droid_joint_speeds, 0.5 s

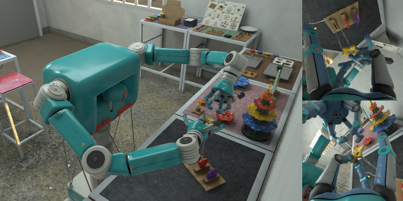R joints 68 27 -43 67 135 -59 108, 541 44 223, -15 98 -11, 2 -11 -99, 0, tips 0 -7 122, 77 0 122, 0 7 123, -76 0 122. L joints 89 42 -52 68 -65 83 44, 562 82 257, -6 -63 -77, 100 -5 -3, 13, tips 0 13 111, 96 0 109, 0 -13 111, -95 0 109. Torso joints 336. Base. Camera 796 -757 817, -45 72 -53, 84 55 3

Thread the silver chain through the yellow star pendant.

[0.00, 0.00, 0.00, 0.00, 0.00, 0.00, 0.00, 1.00, 0.000, 0.000, 0.000, 0.000, 0.000, 0.000, 0.000, 0.000, 0.000, 0.000, 0.000, 0.000, -0.43, 0.04, 0.26, -0.05, 0.34, -0.14, -0.30, 0.89, 0.000, 0.000, 0.000, 0.000, 0.000, 0.000, 0.000, 0.000, 0.000, 0.000, 0.000, 0.000, 0.000, 0.000, 0.000, 0.000]
